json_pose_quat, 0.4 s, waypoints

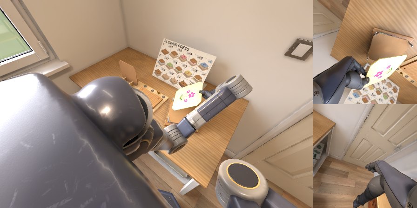R 420 -256 1054, 0 0 -100, 100 0 0, 96, tips 15 -12 123, 21 106 124, 4 106 125, -13 107 122, -28 104 102. L 532 349 1018, 6 92 -38, -39 37 84, 0, tips 15 -40 124, 16 -53 125, 7 -45 63, -10 -42 57, -22 -42 51. Base. Head 58 50. Camera 74 66 1507, 34 54 -77, 85 -53 0
{"right": {"position": [0.420, -0.256, 1.054], "rotation": [0.001, -0.707, -0.707, 0.001], "gripper": 0.096, "thumb": [0.015, -0.012, 0.123], "index": [0.021, 0.106, 0.124], "middle": [0.004, 0.106, 0.125], "ring": [-0.013, 0.107, 0.122], "little": [-0.028, 0.104, 0.102]}, "left": {"position": [0.532, 0.349, 1.018], "rotation": [0.135, -0.147, 0.817, 0.541], "gripper": 0.000, "thumb": [0.015, -0.040, 0.124], "index": [0.016, -0.053, 0.125], "middle": [0.007, -0.045, 0.063], "ring": [-0.010, -0.042, 0.057], "little": [-0.022, -0.042, 0.051]}, "base": [0.000, 0.000, 0.000], "head": [1.010, 0.873]}

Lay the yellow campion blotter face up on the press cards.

{"right": {"position": [0.421, -0.257, 1.054]}, "left": {"position": [0.538, 0.343, 1.010], "rotation": [0.119, -0.156, 0.830, 0.522], "thumb": [0.017, -0.054, 0.119], "index": [0.019, -0.040, 0.120], "middle": [0.007, -0.044, 0.064], "ring": [-0.010, -0.042, 0.056], "little": [-0.021, -0.041, 0.052]}, "base": [0.000, -0.001, -0.001], "head": [1.007, 0.873]}
